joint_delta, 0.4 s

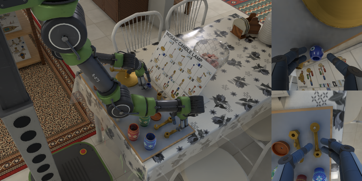R joints 20 17 64 37 -96 67, 531 -317 837, 0 0 -100, 3 -100 0, 18, tips 0 -18 146, 12 17 147, -12 17 146. L joints -23 9 65 -40 -40 -84, 586 25 809, 29 -35 -89, 77 64 0, 49, tips 0 34 146, 12 -32 147, -12 -32 146. Torso joints 757. Base. Camera -96 -844 1892, 39 57 -72, 84 -54 3

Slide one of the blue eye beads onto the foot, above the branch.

R500500500500500500501t500501500i500500500m500500500 L497514465482513525499t500498500i500502500m500502500 B500500500
